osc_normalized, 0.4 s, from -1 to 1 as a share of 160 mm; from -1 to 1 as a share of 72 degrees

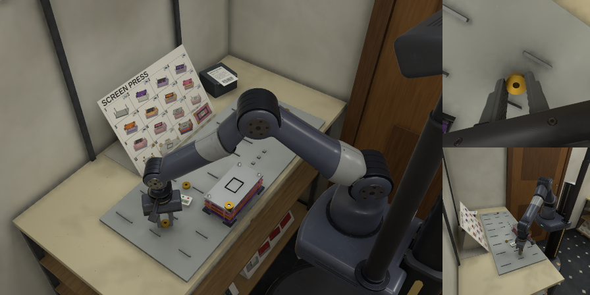R 521 319 39, 0 0 -100, 69 72 0, 25. Base. Camera -94 852 1153, 42 -57 -71, -80 -60 -1

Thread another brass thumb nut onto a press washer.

[-0.160, -0.318, 0.334, 0.000, -0.001, 0.330, 0.71, 0.000, 0.000, 0.000]
